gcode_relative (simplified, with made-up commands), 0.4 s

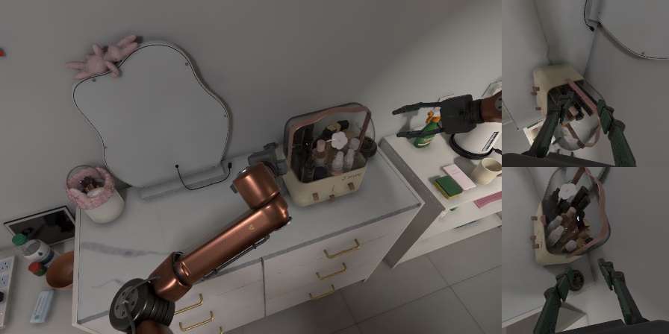R 687 -515 297, 65 44 -62, 69 0 73, 60. L 691 -92 298, 66 -44 -61, 68 0 73, 56. Camera 167 126 969, 60 -16 -78, -32 -95 -5

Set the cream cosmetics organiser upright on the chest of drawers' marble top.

T1 G91 G1 X-12.1 Y-4.7 Z9.4 A0.0 B0.0 C0.1 S59.6
T2 G91 G1 X-12.6 Y7.0 Z8.4 A0.0 B0.0 C0.1 S59.8
